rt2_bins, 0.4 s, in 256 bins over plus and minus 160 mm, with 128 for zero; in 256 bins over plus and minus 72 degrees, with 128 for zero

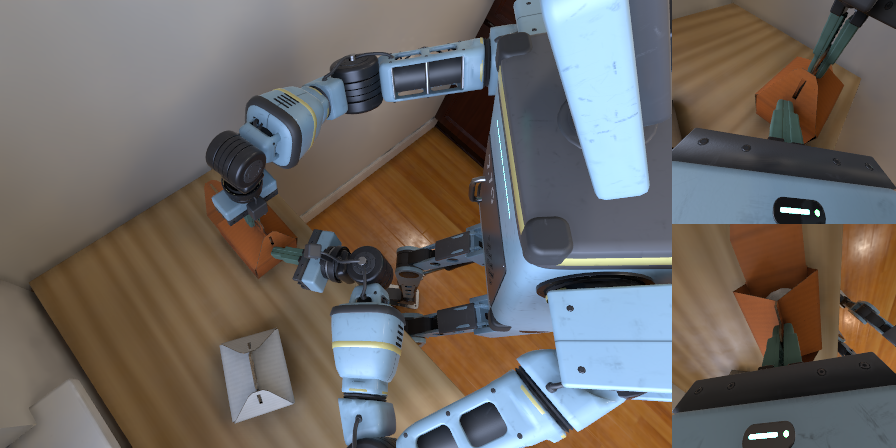R 542 4 106, -3 3 -100, -69 -73 0, 3. L 479 65 87, 84 -23 -49, -27 -96 -1, 0. Base. Camera 419 326 819, -6 -42 -90, -99 -8 11

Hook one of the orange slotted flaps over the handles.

0 128 128 128 128 128 128 255 135 123 130 128 128 128 255 128 128 128
